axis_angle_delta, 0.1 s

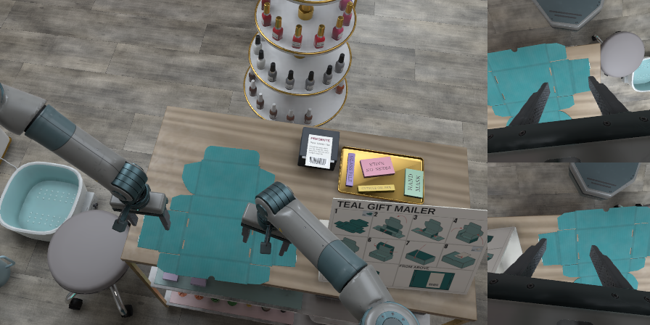R 549 -239 170, -7 5 -100, -5 100 5, 90. L 483 67 169, 0 -1 -100, -26 96 -1, 81. Base. Camera 192 -352 1339, 42 20 -88, 40 -92 -1

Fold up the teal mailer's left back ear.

right position: 2.1 3.2 -2.2; rotation: 0.18 0.30 -0.94 21.9
left position: 7.1 1.4 -4.5; rotation: -0.92 -0.25 0.31 1.6; gripper: 5.6
base: 0.0 0.0 0.0
